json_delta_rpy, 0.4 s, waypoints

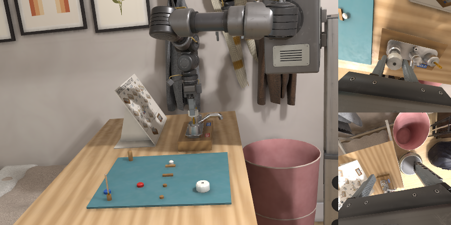R 380 -400 410, -1 0 -100, -97 -23 0, 110. L 451 54 156, 0 0 -100, 23 -97 0, 43. Base. Camera -57 1492 575, 38 -89 -26, -92 -37 -10

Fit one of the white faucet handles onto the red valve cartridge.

{"right": {"position": {"x": 0.2, "y": 0.1, "z": 0.0}}, "left": {"position": {"x": 0.2, "y": 0.6, "z": -10.6}, "rotation": {"roll": -0.1, "pitch": 0.0, "yaw": 0.0}, "grip": 0.33}, "base": {"forward": 0.2, "left": 0.0, "turn_left": 0.0}}
